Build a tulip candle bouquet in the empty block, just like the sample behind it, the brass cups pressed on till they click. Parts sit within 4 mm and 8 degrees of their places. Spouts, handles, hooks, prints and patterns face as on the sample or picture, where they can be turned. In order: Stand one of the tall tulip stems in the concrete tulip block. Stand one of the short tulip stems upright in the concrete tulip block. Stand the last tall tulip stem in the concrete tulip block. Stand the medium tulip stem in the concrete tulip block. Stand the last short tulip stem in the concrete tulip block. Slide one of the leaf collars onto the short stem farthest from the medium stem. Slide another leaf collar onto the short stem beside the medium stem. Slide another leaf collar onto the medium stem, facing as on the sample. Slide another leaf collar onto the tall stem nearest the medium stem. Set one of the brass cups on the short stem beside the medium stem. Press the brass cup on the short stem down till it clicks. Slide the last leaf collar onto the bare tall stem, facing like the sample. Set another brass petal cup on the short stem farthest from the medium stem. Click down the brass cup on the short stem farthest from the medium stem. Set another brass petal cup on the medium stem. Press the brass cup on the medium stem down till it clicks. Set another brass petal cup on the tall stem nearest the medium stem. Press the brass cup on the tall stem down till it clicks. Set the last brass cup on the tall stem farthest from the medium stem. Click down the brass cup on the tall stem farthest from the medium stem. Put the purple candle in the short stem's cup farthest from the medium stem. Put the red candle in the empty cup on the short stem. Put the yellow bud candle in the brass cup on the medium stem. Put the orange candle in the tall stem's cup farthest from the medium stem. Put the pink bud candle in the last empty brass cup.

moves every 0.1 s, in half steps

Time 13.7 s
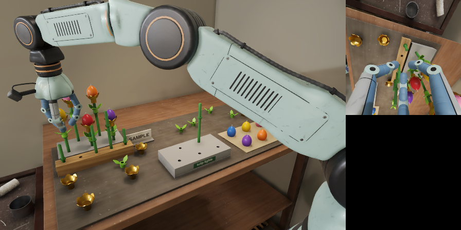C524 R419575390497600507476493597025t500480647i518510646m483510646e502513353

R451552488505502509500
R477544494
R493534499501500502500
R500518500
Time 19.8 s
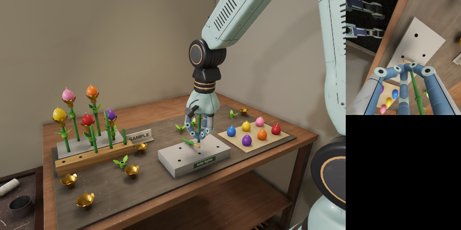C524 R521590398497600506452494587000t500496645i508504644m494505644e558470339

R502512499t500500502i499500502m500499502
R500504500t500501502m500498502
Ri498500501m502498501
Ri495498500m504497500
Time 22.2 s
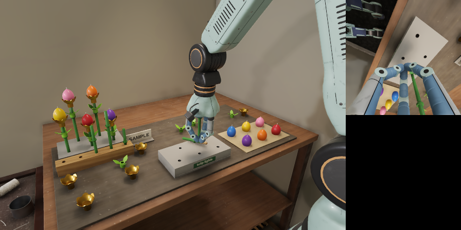C524 R522591398497600506452494587000t500494646i508504647m493505647e557470340

Rm504498498
hold
hold
hold
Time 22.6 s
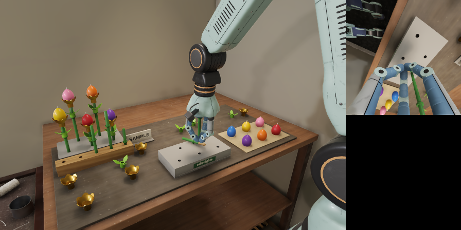C524 R522591398497600506452494587000t500494646i508504647m493505647e557470340

hold
hold
Ri496499498
hold
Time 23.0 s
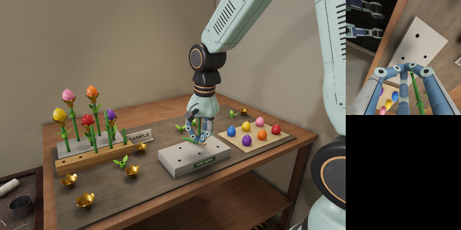C524 R522591398497600506452494587000t500494646i508504647m493505647e557470340

hold
hold
hold
hold
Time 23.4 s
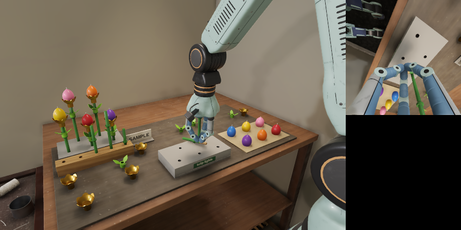C524 R522591398497600506452494587000t500494646i508504647m493505647e557470340

hold
hold
hold
hold
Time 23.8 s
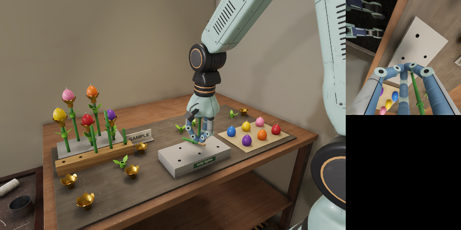C524 R522591398497600506452494587000t500494646i508504647m493505647e557470340

hold
Rt500497501i500501500m499501500
Rt500479506i517511506m482511506
Rt500452508i533520507m466520507
Rt500433502i548528504m451528504
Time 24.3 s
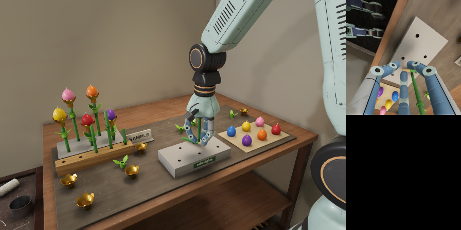C524 R522591398497600506452494587034t500474652i521513652m480514652e557470340

Rt500445495i547527496m452527496
Rt500467492i534519493m465519493
Rt500486494i520512493m480511493
Ri510505496
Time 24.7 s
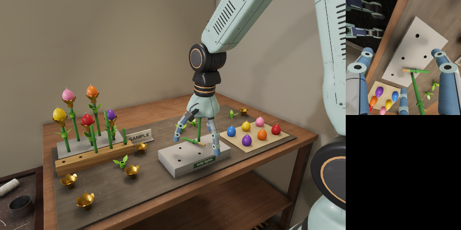C524 R522591398497600506452494587142t500419647i567539648m433540648e557470340

Rt500498499
Rt500503500i498499499m501499499
R496500500500506500500t500516500i490494500m510493500
R492500502499516498500t500514500i490494500
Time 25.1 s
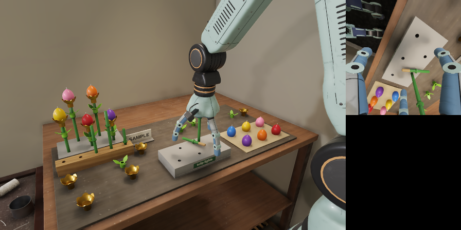C524 R521591398497600506453494588140t500422647i567539647m433540647e557470340

R488500502499524498500t500511500i490494500m509494500
R486500503497528499500t500506500i490494500m509495500
R488500502497528499500t500505500i490494500m509495500
R490500503499524498500t500504500i490494500m509495500
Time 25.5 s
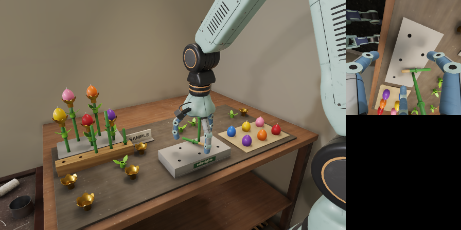C524 R519591398499600504471496596112t500435647i554531647m445532647e556471342

R490500503500520500500t500505500i490494500m509495500
R490500503498520501500t500507500i490494500m510494500
R490500503497520499500t500508500i490494500m510494500
R491500505499522498500t500509500i490494496m510494499
